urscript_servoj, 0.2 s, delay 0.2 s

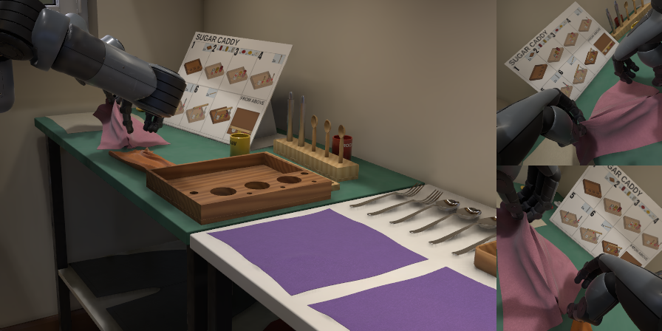R joints 53 36 -67 111 29 -91 87, 549 -9 853, -6 0 -100, 99 -14 -6, 38, tips 17 20 123, 26 74 125, 6 75 124, -15 75 121. L joints 60 71 -69 115 59 -48 39, 602 155 896, 0 0 -100, -88 47 0, 0, tips 18 -43 122, 25 -58 123, 6 -51 125, -13 -51 121. Torso joints 602. Base. Camera -591 -1311 1264, 74 61 -29, 64 -77 2
servoj([0.9293, 0.6312, -1.1701, 1.9346, 0.5030, -1.5874, 1.5224]) # right
rq_move(154) # right
set_thumb([0.017, 0.020, 0.123]) # right
set_index([0.026, 0.074, 0.125]) # right
set_middle([0.006, 0.075, 0.124]) # right
set_ring([-0.015, 0.075, 0.121]) # right
servoj([1.0431, 1.2430, -1.2033, 2.0092, 1.0301, -0.8395, 0.6830]) # left
rq_move(255) # left
set_thumb([0.018, -0.043, 0.122]) # left
set_index([0.025, -0.058, 0.123]) # left
set_middle([0.006, -0.051, 0.125]) # left
set_ring([-0.013, -0.051, 0.121]) # left
set_torso([0.602])
set_base([0.000, 0.000, 0.0000])

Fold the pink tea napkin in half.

servoj([0.9577, 0.6031, -1.1280, 1.7694, 0.6418, -1.4890, 1.3688]) # right
rq_move(179) # right
set_thumb([0.017, 0.030, 0.122]) # right
set_index([0.026, 0.068, 0.124]) # right
set_middle([0.006, 0.072, 0.124]) # right
set_ring([-0.015, 0.070, 0.121]) # right
rq_move(254) # left
set_thumb([0.022, -0.076, 0.103]) # left
set_index([0.023, -0.042, 0.116]) # left
set_middle([0.006, -0.039, 0.118]) # left
set_base([0.000, 0.000, -0.0002])
